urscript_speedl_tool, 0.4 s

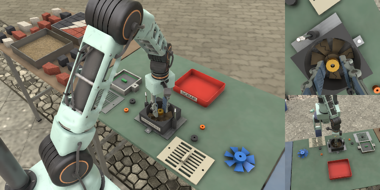R 30 748 715, -1 100 0, -86 0 -51, 35. Base. Camera 812, -4 68 73, 100 6 0

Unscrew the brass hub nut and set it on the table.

speedl(in_tool([0.000, 0.001, 0.000, 0.00, 0.00, 2.25]), a=5)
rq_move(191)
set_base([0.000, 0.000, 0.000])
